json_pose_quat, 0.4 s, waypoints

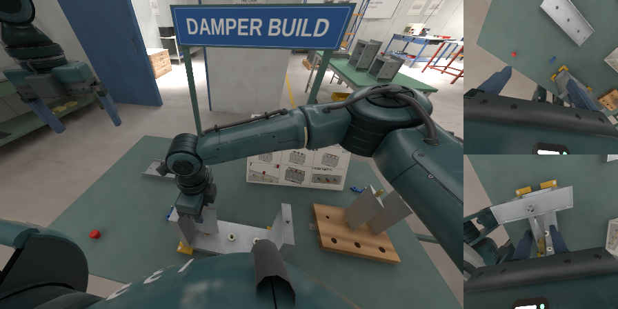R 302 135 176, 0 0 -100, 100 0 0, 35. L 362 407 383, 0 0 -100, 43 -90 0, 110. Base. Head 11 42. Camera 112 16 572, 73 14 -67, 19 -98 0
{"right": {"position": [0.302, 0.135, 0.176], "rotation": [0.002, 0.708, 0.706, -0.001], "gripper": 0.035}, "left": {"position": [0.362, 0.407, 0.383], "rotation": [0.002, 0.976, 0.219, -0.001], "gripper": 0.110}, "base": [0.000, 0.000, 0.000], "head": [0.188, 0.733]}

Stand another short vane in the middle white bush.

{"right": {"position": [0.303, 0.135, 0.187]}, "left": {"position": [0.361, 0.407, 0.384]}}
